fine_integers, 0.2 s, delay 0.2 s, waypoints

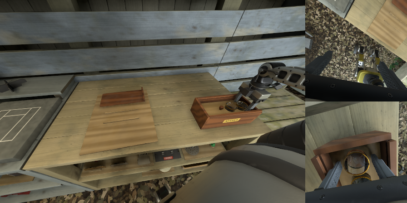R 231 -667 84, -1 0 -100, -94 34 1, 70. L 361 258 506, 0 0 -100, 0 -100 0, 110. Base. Head -28 44. Camera 112 -39 498, 63 -34 -70, -47 -88 0
23114,-66707,8389,18068,-25651,-107,7024,36103,25841,50631,-31414,-2,-1,11000,0,0,0,-4920,7685

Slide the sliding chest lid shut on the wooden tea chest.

23097,-66710,13493,18098,-25693,-6,7017,36092,25830,50651,-31415,-4,-2,11000,-60,1,1,-4916,7680
